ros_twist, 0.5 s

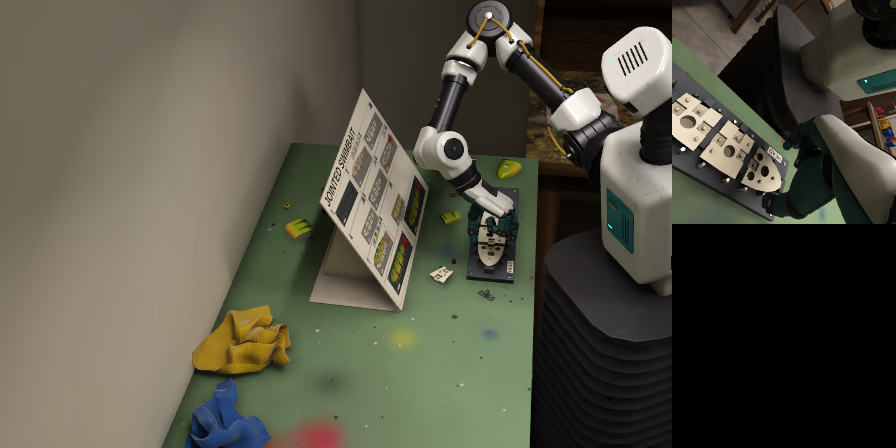R 261 -197 65, 11 20 -97, -86 52 1, 40, tips 15 9 125, 15 84 125, 6 43 74, -10 40 65, -22 40 59. Base. Camera 952 1013 1226, -22 -75 -63, -95 32 -5

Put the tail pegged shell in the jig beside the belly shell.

twist: {linear: {x: 0.000, y: 0.000, z: 0.006}, angular: {x: 0.00, y: 0.00, z: 0.00}}
gripper: {position: 0.049}
thumb: {thumb_x: 0.000, thumb_y: -0.016, thumb_z: 0.001}
index: {index_x: 0.000, index_y: 0.020, index_z: 0.001}
middle: {middle_x: 0.000, middle_y: 0.000, middle_z: 0.000}
ring: {ring_x: 0.000, ring_y: 0.000, ring_z: 0.000}
little: {little_x: 0.000, little_y: 0.000, little_z: 0.000}
cmd_vel: {linear: {x: 0.000, y: 0.000}, angular: {z: 0.000}}
